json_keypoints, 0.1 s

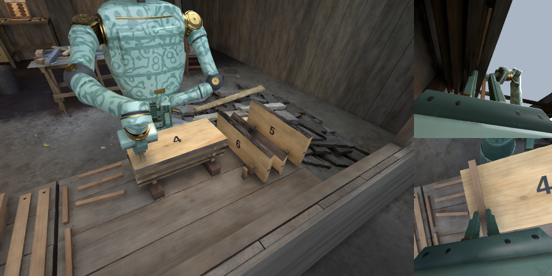R 522 -223 203, -41 2 -91, 5 100 0, 15. L 369 -56 159, 95 -33 -1, 1 1 100, 25. Base. Camera 1082 -316 671, -66 44 -61, 53 85 3
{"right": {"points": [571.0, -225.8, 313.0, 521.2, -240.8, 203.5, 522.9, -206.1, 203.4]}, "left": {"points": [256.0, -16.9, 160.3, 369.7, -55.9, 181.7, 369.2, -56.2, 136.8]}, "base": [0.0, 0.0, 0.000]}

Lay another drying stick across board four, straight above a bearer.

{"right": {"points": [571.4, -208.0, 300.6, 522.2, -215.2, 190.9, 523.3, -195.2, 191.0]}, "left": {"points": [258.5, -1.6, 190.3, 370.9, -43.9, 212.2, 370.5, -44.3, 167.4]}, "base": [0.2, -0.1, 0.000]}
